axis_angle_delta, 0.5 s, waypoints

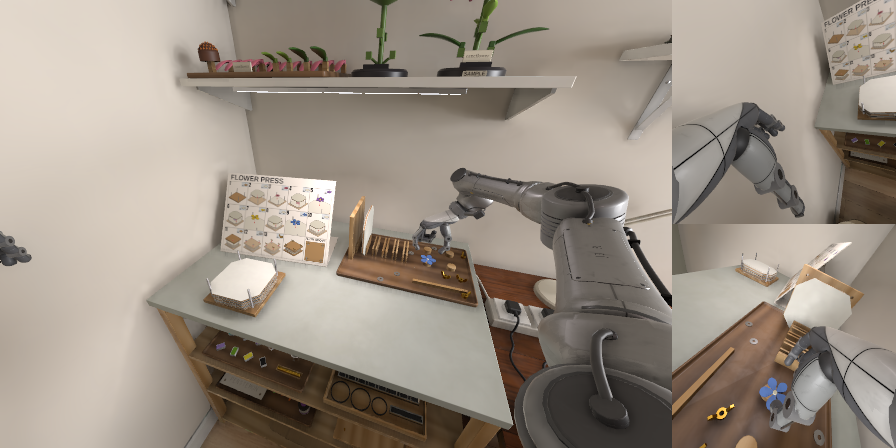R 584 -627 64, -15 15 -98, 70 71 0, 38, tips 13 13 128, 16 89 129, 7 47 80, -11 43 71. L 602 297 306, 0 0 -100, -100 0 0, 104, tips 9 10 133, 25 -112 135, 6 -113 135, -11 -113 131. Base. Head -27 30. Camera 136 -43 557, 77 -39 -51, -45 -89 0

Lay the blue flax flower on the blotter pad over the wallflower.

right position: 0.0 -0.3 -0.4; rotation: 0.47 0.21 -0.86 0.6; gripper: 3.8; thumb: 0.0 0.0 0.0; index: 0.0 0.0 0.0; middle: 0.0 0.0 0.0; ring: 0.0 0.0 0.0
left position: 0.0 0.0 0.0; rotation: -0.91 0.41 0.04 0.1
base: 0.0 0.0 0.0
